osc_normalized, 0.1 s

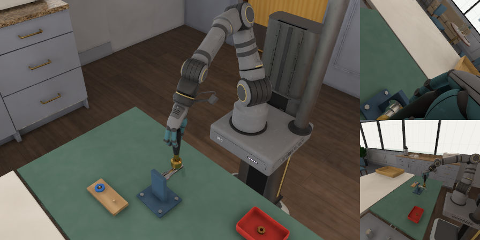R 443 -10 215, 0 0 -100, 98 18 0, 18, tips 14 24 105, 21 54 105, 4 55 105. Base. Camera 944 516 899, -54 -55 -64, -72 70 0

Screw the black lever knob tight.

[-0.001, 0.001, -0.004, 0.002, 0.003, -0.239, 0.92, 0.000, 0.000, 0.000, 0.000, 0.000, 0.000, 0.000, 0.000, 0.000, 0.000, 0.000, 0.000]
